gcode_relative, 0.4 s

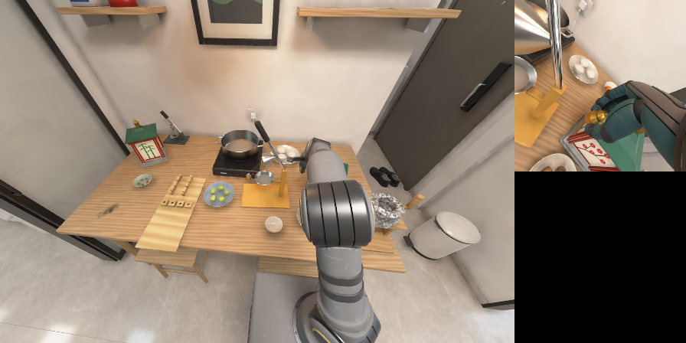R 556 25 270, 0 1 -100, 99 -12 0, 19, tips 13 23 104, 20 54 105, 5 55 105. Base. Head 6 46. Camera 20 167 788, 69 7 -72, 10 -100 0

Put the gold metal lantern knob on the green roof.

G91 G1 X42.7 Y-79.3 Z19.7 A1.0 B-0.2 C-5.3 S3.6
M100 (thumb) 0.0 4.6 -1.1
M100 (index) -0.6 -3.1 -0.9
M100 (middle) 0.4 -1.9 -0.1
